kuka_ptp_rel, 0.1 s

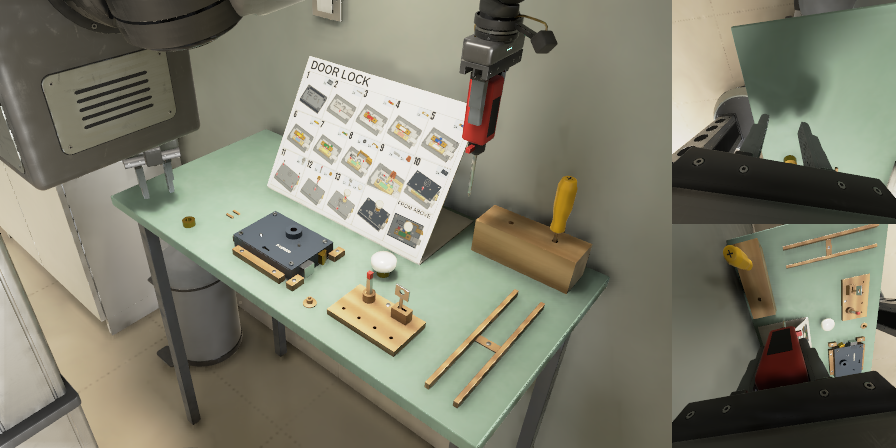R joints 104 23 -123 79 -65 18 55, 607 -254 290, -1 0 -100, -100 -3 1, 42. L joints 65 47 -119 116 -51 -35 41, 316 313 46, 0 0 -100, 94 -34 0, 41. Torso joints 919. Base. Camera -173 -649 659, 60 56 -57, 68 -74 0

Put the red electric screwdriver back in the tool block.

R: PTP_REL {A1 -1.62, A2 -0.90, A3 -1.50, A4 -5.48, A5 0.91, A6 1.80, A7 -3.65}
R: GRIP(31.9)
L: PTP_REL {A1 -0.03, A2 0.06, A3 -0.02, A4 0.08, A5 0.05, A6 -0.09, A7 -0.02}
